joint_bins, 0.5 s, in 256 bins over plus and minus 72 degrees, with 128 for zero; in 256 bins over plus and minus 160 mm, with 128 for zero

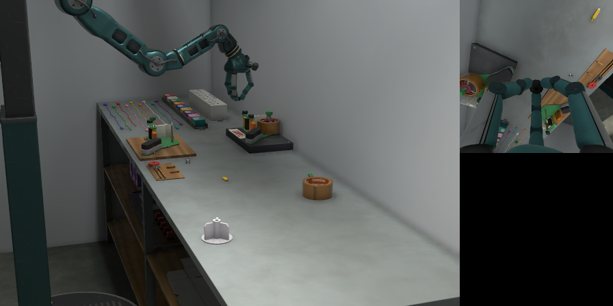R joints -8 44 73 -8 -77 -170, 658 66 1043, 1 -1 -100, -100 6 -1, 19, tips 0 -17 152, 15 9 151, -16 9 152. Torso joints 776. Base. Camera -117 -2298 1526, 29 92 -27, 95 -30 0

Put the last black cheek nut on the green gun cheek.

104 112 143 129 129 127 7 128 128 128 128 128 128 128 128 127 128 128 128 128
